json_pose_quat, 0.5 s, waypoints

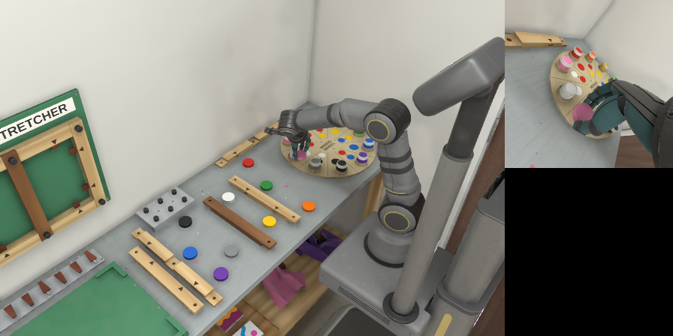R 459 -79 75, 0 0 -100, 18 -98 0, 34, tips 13 15 104, 18 61 105, 3 62 105. Base. Camera -224 878 1019, 52 -55 -65, -74 -68 -1
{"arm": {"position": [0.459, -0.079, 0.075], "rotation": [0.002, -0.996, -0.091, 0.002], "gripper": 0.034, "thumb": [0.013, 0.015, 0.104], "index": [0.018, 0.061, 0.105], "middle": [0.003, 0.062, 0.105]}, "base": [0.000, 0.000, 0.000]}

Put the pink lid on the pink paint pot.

{"arm": {"position": [0.565, -0.161, 0.076], "rotation": [-0.001, -0.987, -0.160, 0.000], "gripper": 0.018, "thumb": [0.014, 0.032, 0.101], "index": [0.017, 0.052, 0.103], "middle": [0.003, 0.056, 0.104]}}
